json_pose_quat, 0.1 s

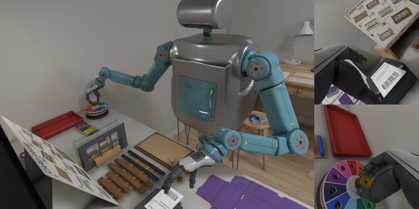R 320 -690 911, 0 0 -100, 68 -73 0, 21, tips 13 28 123, 24 63 125, 6 66 125. L 496 198 948, 46 -12 -88, -85 23 -48, 96, tips 15 12 123, 21 -106 124, 4 -106 125. Base. Camera 849 511 1496, -60 -66 -46, -71 70 -8
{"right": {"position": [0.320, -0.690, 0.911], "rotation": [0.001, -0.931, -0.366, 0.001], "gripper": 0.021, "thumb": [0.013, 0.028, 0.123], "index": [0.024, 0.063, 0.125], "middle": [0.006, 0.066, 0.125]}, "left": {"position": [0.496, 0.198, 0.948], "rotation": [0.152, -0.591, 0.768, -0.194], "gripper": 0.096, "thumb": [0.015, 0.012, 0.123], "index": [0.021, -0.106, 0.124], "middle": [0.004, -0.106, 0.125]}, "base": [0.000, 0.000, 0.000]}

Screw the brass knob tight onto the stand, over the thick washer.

{"right": {"position": [0.319, -0.692, 0.912], "rotation": [-0.001, -0.975, -0.222, 0.000], "gripper": 0.006, "thumb": [0.021, 0.054, 0.114], "index": [0.022, 0.051, 0.121], "middle": [0.005, 0.051, 0.119]}}
